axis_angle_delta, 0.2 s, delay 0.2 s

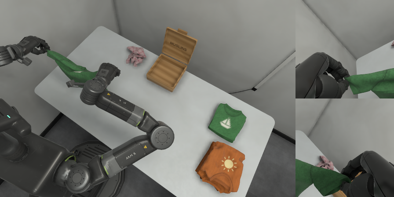R 487 -109 332, 32 6 -94, 93 17 33, 0, tips 15 45 122, 21 58 125, 4 56 124, -12 53 122, -28 55 109. L 491 257 332, 33 0 -94, -94 -2 -33, 0, tips 14 -50 120, 22 -59 126, 5 -54 124, -13 -52 122, -28 -54 110. Base. Camera 146 -455 1072, 37 17 -91, 39 -92 -1

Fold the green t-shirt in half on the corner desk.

right position: -2.0 -5.2 5.0; rotation: 0.06 -0.71 -0.70 5.2; thumb: 0.3 2.3 -1.2; index: -0.1 -1.7 -0.6; middle: 0.1 -0.7 -0.3; ring: 0.0 0.0 0.0; little: 0.0 0.0 0.0
left position: 0.6 -3.6 5.0; rotation: -0.03 -0.54 -0.84 7.0; thumb: 0.5 -1.8 -1.0; index: -0.2 1.9 -0.8; middle: 0.0 0.5 -0.3; ring: 0.0 0.0 0.0; little: 0.0 0.0 0.0
base: 0.0 0.0 0.0
